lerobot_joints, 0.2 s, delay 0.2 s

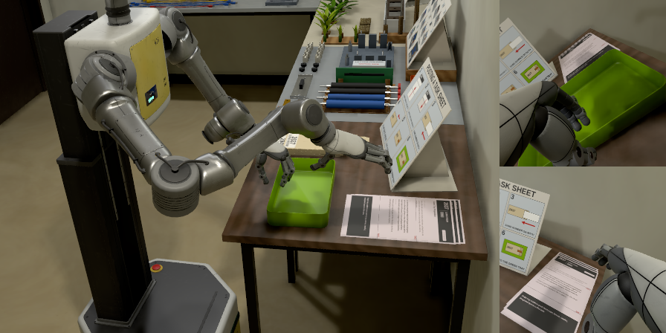R joints 51 51 -51 110 50 -63 66, 694 -139 204, -4 34 -94, 99 11 0, 104, tips 6 -39 115, 25 142 112, 7 143 112, -12 143 108. L joints 24 16 -64 124 -8 -108 72, 457 10 59, 0 0 -100, -100 -6 0, 34, tips 14 -26 134, 25 -75 136, 6 -76 135, -11 -76 131. Torso joints 711. Base. Camera 835 -1506 1000, -25 83 -49, 97 24 -7
{"right_j1.pos": 51.5, "right_j2.pos": 51.1, "right_j3.pos": -50.6, "right_j4.pos": 109.7, "right_j5.pos": 50.0, "right_j6.pos": -62.5, "right_j7.pos": 65.9, "right_grip.pos": 100, "right_thumb_x.pos": 5.7, "right_thumb_y.pos": -39.2, "right_thumb_z.pos": 114.9, "right_index_x.pos": 25.0, "right_index_y.pos": 142.2, "right_index_z.pos": 111.9, "right_middle_x.pos": 6.6, "right_middle_y.pos": 142.6, "right_middle_z.pos": 112.3, "right_ring_x.pos": -11.5, "right_ring_y.pos": 142.9, "right_ring_z.pos": 107.8, "left_j1.pos": 23.8, "left_j2.pos": 15.8, "left_j3.pos": -64.0, "left_j4.pos": 123.7, "left_j5.pos": -8.2, "left_j6.pos": -108.0, "left_j7.pos": 71.9, "left_grip.pos": 32, "left_thumb_x.pos": 14.4, "left_thumb_y.pos": -25.6, "left_thumb_z.pos": 134.4, "left_index_x.pos": 24.7, "left_index_y.pos": -75.1, "left_index_z.pos": 135.8, "left_middle_x.pos": 6.4, "left_middle_y.pos": -75.6, "left_middle_z.pos": 135.1, "left_ring_x.pos": -11.2, "left_ring_y.pos": -75.9, "left_ring_z.pos": 131.3, "t1.pos": 711.4, "forward.pos": 0.0, "left.pos": 0.0, "turn_left.pos": 0.0}

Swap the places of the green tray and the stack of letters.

{"right_j1.pos": 51.4, "right_j2.pos": 51.1, "right_j3.pos": -50.6, "right_j4.pos": 109.7, "right_j5.pos": 50.0, "right_j6.pos": -62.5, "right_j7.pos": 65.9, "right_grip.pos": 100, "right_thumb_x.pos": 5.7, "right_thumb_y.pos": -39.1, "right_thumb_z.pos": 115.0, "right_index_x.pos": 24.9, "right_index_y.pos": 142.2, "right_index_z.pos": 111.9, "right_middle_x.pos": 6.6, "right_middle_y.pos": 142.7, "right_middle_z.pos": 112.2, "right_ring_x.pos": -11.5, "right_ring_y.pos": 142.9, "right_ring_z.pos": 107.7, "left_j1.pos": 22.3, "left_j2.pos": 17.0, "left_j3.pos": -65.8, "left_j4.pos": 120.4, "left_j5.pos": -9.3, "left_j6.pos": -103.1, "left_j7.pos": 73.8, "left_grip.pos": 33, "left_thumb_x.pos": 14.9, "left_thumb_y.pos": -25.2, "left_thumb_z.pos": 134.5, "left_index_x.pos": 24.7, "left_index_y.pos": -75.3, "left_index_z.pos": 135.8, "left_middle_x.pos": 6.3, "left_middle_y.pos": -75.5, "left_middle_z.pos": 135.5, "left_ring_x.pos": -11.3, "left_ring_y.pos": -76.5, "left_ring_z.pos": 131.3, "t1.pos": 711.8, "forward.pos": 0.0, "left.pos": -0.1, "turn_left.pos": 0.0}
